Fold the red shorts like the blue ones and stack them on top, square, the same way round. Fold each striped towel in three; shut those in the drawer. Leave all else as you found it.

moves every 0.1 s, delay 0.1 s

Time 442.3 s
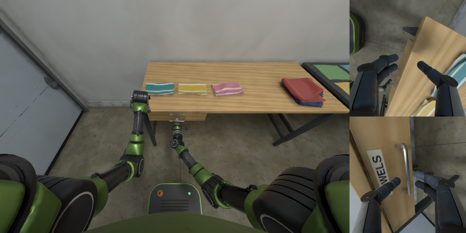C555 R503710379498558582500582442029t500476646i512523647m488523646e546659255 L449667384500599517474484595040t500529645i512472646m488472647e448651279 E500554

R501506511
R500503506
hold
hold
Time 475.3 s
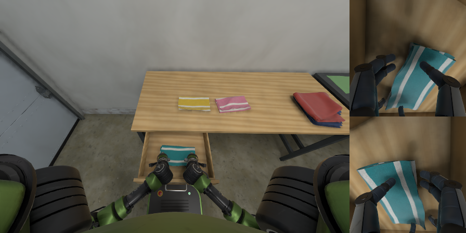C555 R525711297500599514480513403051t500466645i512533646m488533647e584651214 L482711298500599514478486597051t500534646i512466647m488467647e418654220 E500554

hold
hold
R499500500 L499500499
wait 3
R500482503 L499482503
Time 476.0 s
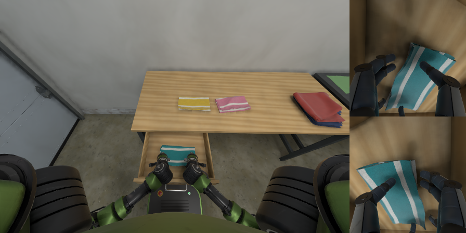C555 R525711297500599514480513403051t500466645i512533646m488533647e584652214 L482711297500599514478487597051t500534646i512466647m488467647e418654219 E500554

R501464508 L498465508
R503449519501500500500 L500450518501501500500
R506445528 L503445528
R508444536502500500500 L505443535502502501500
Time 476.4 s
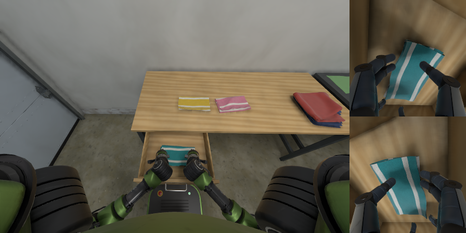C555 R525700301500599514480514403051t500466645i512533646m488533647e582652214 L482700301500599514479486597050t500534646i512466647m488467647e420654219 E500554

R510445539 L506445538
R512453540 L509453539501502501500
R514462540 L511463540
R515470539 L514470540500502500500
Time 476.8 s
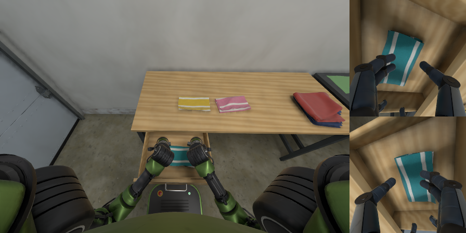C555 R528683314499599515480515403051t500466645i512533646m488533647e571656218 L484683313500599515481485597050t500534646i512466647m488467647e431658226 E500554

R516473539500501500500 L514473540500502500500
R516474540 L515474540501502500500
R516476541501502500500 L515475541501502501500
R519481546 L518481546501502501500
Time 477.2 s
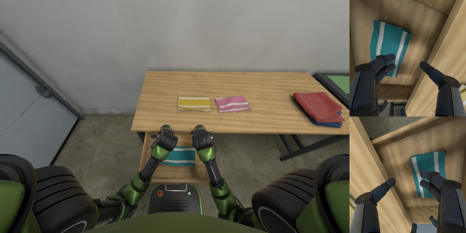C555 R533674327499599515479514403051t500466645i512533646m488533647e560659228 L489674327500599515483485597050t500534646i512466647m488467647e443660238 E500554

R522487552 L522487552500503501500
R525492557500501500500 L525492556500503500500
R527494559500502500500 L526493559500503500500
R527494559 L526494559501503500500
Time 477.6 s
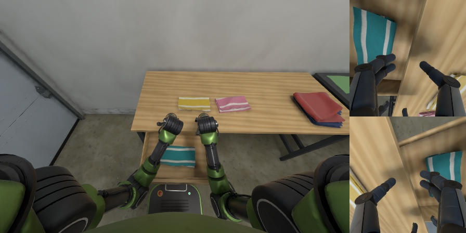C555 R541670344499599515477515404051t500466645i512533646m488533647e554660243 L496670344499599515486485598050t500534646i512466647m488467647e454659254 E500554

R527494559501502500500 L526494559501503500500
R526494559 L526494559501503500500
R526495558501502500500 L526495558501503500500
R523498554 L523498556501503500500
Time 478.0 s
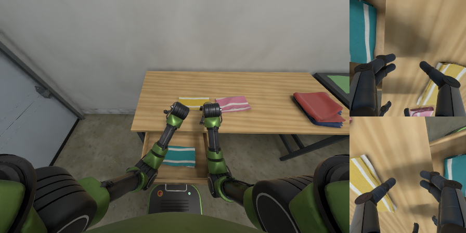C555 R549669364499599515475514404051t500466645i512533646m488533647e553658261 L504669364499599515489485598050t500534646i512466647m488467647e464653270 E500554

R519501549 L520502553
R516504546 L518504550501502500500
R515505544500501500500 L517505549500502500500
R515505544 L516506548
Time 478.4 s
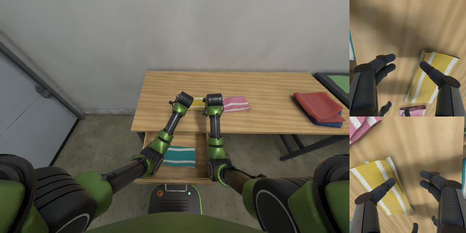C555 R556669381499599515474514404051t500466645i512533646m488533647e554653275 L511669382499599515492485599050t500534646i512466647m488467647e471645283 E500554

R514505542500501500500 L515506546500502499500
R510503530 L511504532
R505501515 L506502517
hold
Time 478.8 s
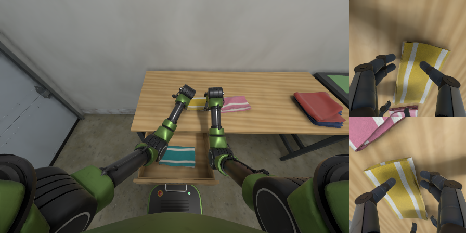C555 R560671393499599514473513404051t500466645i512533646m488533647e555648286 L515671395500599514494486599050t500534646i512466647m488467647e475635295 E500554

hold
L499499498501500500500
hold
L499500499
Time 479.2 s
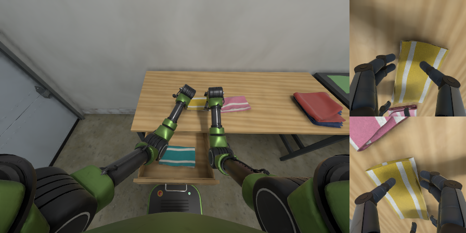C555 R560671394499599514473514405051t500466645i512533646m488533647e555647287 L516671396500599515494485599050t500534646i512466647m488467647e476634296 E500554

R499503500 L498503499
R498509500 L497509499
R497515499 L495515498
R496519499500499499500 L495519498
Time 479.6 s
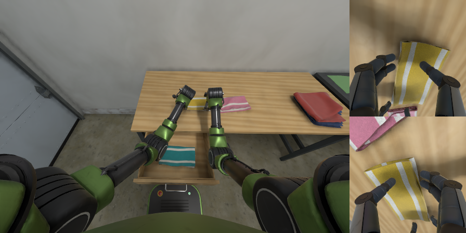C555 R560673394499599514473514405051t500466645i512533646m488533647e555647287 L516673396500599515494485599050t500534646i512466647m488467647e476635296 E500554

R496520499 L495520498
R497519499 L497519498
R498515499 L498515498
hold
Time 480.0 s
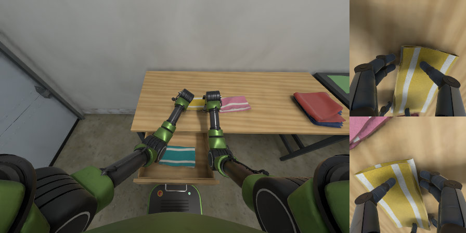C555 R559680394500599514474514404051t500466645i512533646m488533647e555648285 L514680396500599515494485599050t500534646i512466647m488467647e475636294 E500554

R499503499 L499503499
Li500501500
Ri500500501
hold
R500501500501499500500t500504500i500497501m500496500 Lt500496500i500505500m500504500
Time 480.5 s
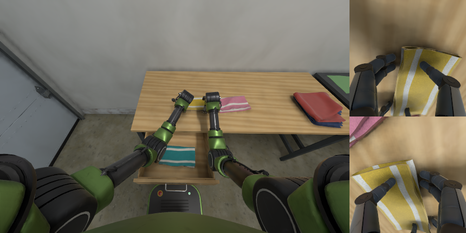C555 R559681394500599514474514404050t500466645i512533646m488533647e555649285 L514681396500599515494485599051t500534646i512467647m488467647e474636295 E500554

R500501502502499500500t500505500i500495500m500495500 L499502502502500500500t500495500m500505500
R501501504504500500500i500495500m500495500 L499501504503500500500t500495500i500505500m500505500
R501501504t500504500i500495500 L499501504503500500500t500497499m500502499
Rt500508498i500494499m500494499 Lt500491498i500507499m500507499
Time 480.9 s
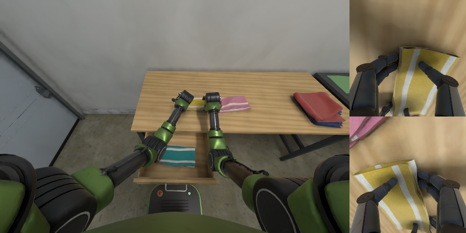C555 R559681395500599517475516405042t500470645i512529646m488529647e555649285 L514681397500599517494483598042t500530646i512471647m488471647e474636295 E500554

Rt500516496i500488498m500487497 Lt500487497i500510498m500510498
Rt500517495i500487497m500486496 Lt500489497
Rt500510497i500492498m500491498 Lt500493499i500506499
Rt500503500i500497500m500496500 Lt500498500i500503500m500503500
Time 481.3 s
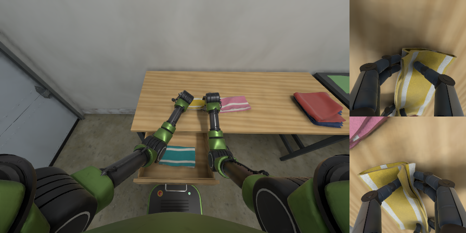C555 R560681396500598518474517405017t500484642i512518644m488518644e555649284 L514681397500598518494482598023t500520643i512479645m488479645e474636294 E500554

Rt500498502i500500501m500500501 Lt500500502i500501501m500500501
R500499501502500500500m500500501 L500500500502500500500t500496500i500504500m500504500
R501499503504500500500t500498502i500501501m500500501 L500500503504500500500t500494499m500505499
R501500504505500500500m500500501 L499500503505500500500t500495499
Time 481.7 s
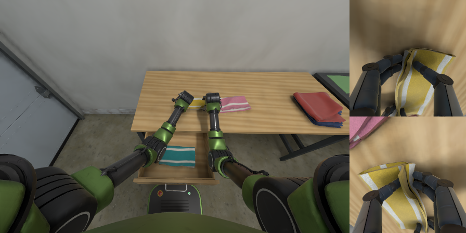C555 R560681396500598519474518405017t500483643i512518645m488517645e555649284 L514681398500598519494481598020t500518644i512482645m488481645e474637294 E500554

Rt500498501i500501501m500500501 L499500502t500498500m500502500
Rt500498501 Lt500501501i500500501m500500501
Lt500502501
Rt500498501
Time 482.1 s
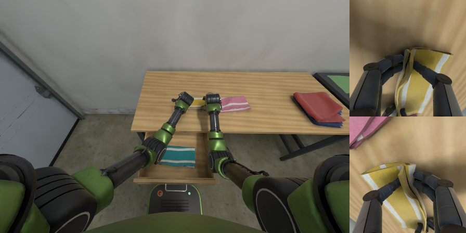C555 R560681397500597522474522406020t500482644i512519646m488518646e555650283 L514681399500597523494477597017t500517644i512483646m488482646e474638293 E500554

hold
Lt500501501
R500500500502500500500t500502500i500498500m500498500 L499500501502500500500t500498500i500502500m500502500
R500500502505500500500t500509497i500493498m500493498 L499500503505500500500t500494498i500506498m500506498
R501500503507500500500t500515494i500488496m500488496 L499500503507500500500t500489496i500509497m500509497
R501500502506500500500t500515494i500488496m500488496 L499500502506500500500t500491497
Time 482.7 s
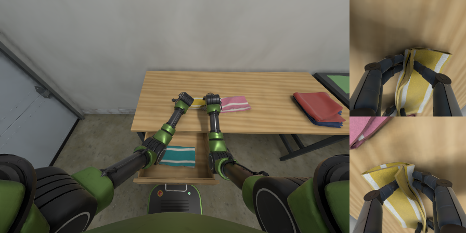C555 R560681397500597525474525406014t500485644i512516645m488515646e555650283 L514681399500597525494475597014t500515644i512485646m488484645e474638293 E500554

Rt500509497i500492498 Lt500495498i500505499m500505499
Rt500506498i500495499m500495498 Lt500498500i500502500m500502500
Rt500503499i500497500m500497499 Lt500500501i500500501m500500501
Rt500502500i500499500m500498500 Lt500501501i500499501
Rt500500501i500500501m500499501 Lt500501501m500499501
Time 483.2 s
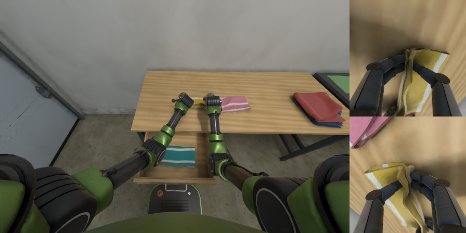C555 R560681398500596529474528408008t500488643i512513645m488512645e555651281 L514681400500596529494471595009t500513644i512487646m488487645e473639291 E500554

Rt500502500i500498500m500497500 Lt500498500i500502500m500502500
Rt500510496i500492497m500491497 Lt500491496i500508497m500508497
Rt500518491i500485494m500484494 Lt500483492i500514495m500514495
Rt500518491i500485494m500485494 Lt500481490i500515493m500516494
Rt500518491
Rm500486494
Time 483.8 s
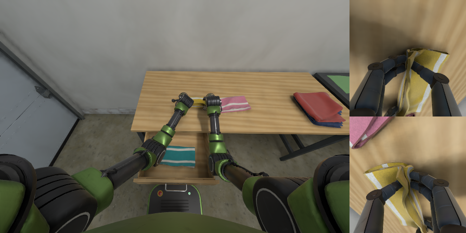C555 R560681398500596530474528408005t500489643i512511645m488510645e555651281 L514681400500596529494471595004t500511643i512490645m488491644e473639291 E500554

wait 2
R500490500502500500500 L499491500502500500500
R500480500504500500500 L499480501504500500500
R500472501505500500500 L499472501505500500500
R500468500506500500500 L499467500506500500500
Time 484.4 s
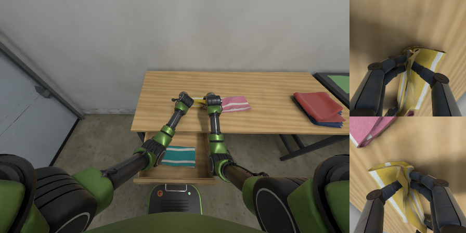C555 R560678398500595532475531408004t500489643i512511645m488509645e555651280 L514678400500595532494468595003t500511643i512490644m488491644e473640290 E500554

R498464497506500500500 L498464496507500500500
R496461492507500500500 L496461491507499500500
R495459489508500500500 L494459488508499499500
R494459486508500500500 L493459485508498499500
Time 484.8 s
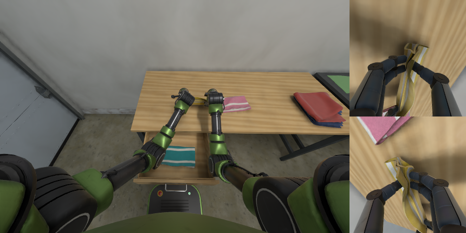C555 R560666397499592538474537411004t500489643i512511645m488509645e555651279 L514666399500592539494461592003t500511643i512491644m488491644e473641288 E500554

R491467482507500500500 L490468480507498499500i500513495
R487477477505499499500 L487477474505498499500
R485484473504499499500 L485485470504498500500
R485486472504499499500 L484487469504498499500t500482491
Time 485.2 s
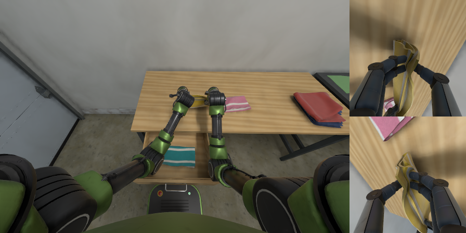C555 R557656392499589545475544414004t500489643i512511645m488509645e554653275 L511656393500589545492455589003t500511643i512491644m488491644e471645283 E500554

R485487471504499500500 L484488468504498499500
R484489470504499500500 L484489468504498499500
R482492467 L482491465
R479494464 L479494463501498499500
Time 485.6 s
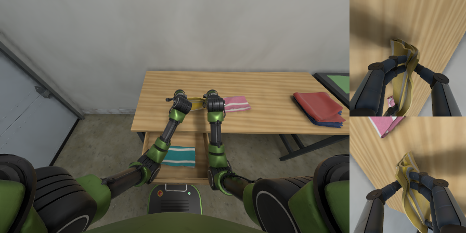C555 R552652383499587549476548416004t500489643i512511645m488509645e553656267 L506652383500587550489451586003t500511643i512491644m488491644e467650275 E500554

R477497461 L476497461500497499500
R476497460500499499500 L476498460500497499500
R476498460 L476499460500497499500
R477498460 L476498460500497499500
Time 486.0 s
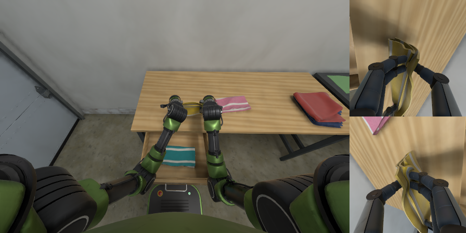C555 R545651370500587550477549416004t500489643i512511645m488509644e552659257 L499651370500586550486450586003t500511643i512491644m488491644e462655266 E500554

R477498460 L476498460500497498500
R477499459 L476498459
R477502457500499499500 L477502457500497499500
R478505454 L478505454
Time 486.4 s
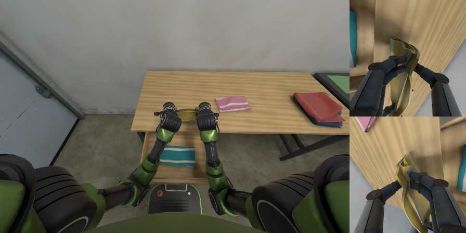C555 R537650357500586550477549416004t500489643i512511645m488509644e553660247 L491651357500586550483450585003t500511643i512491644m488491644e455658255 E500554

R479508452 L479508452500498499500
R480509452500499500500 L479509451499498499500
R480510452 L479510452499498499500
R481512454500499500500 L480512455500498499500
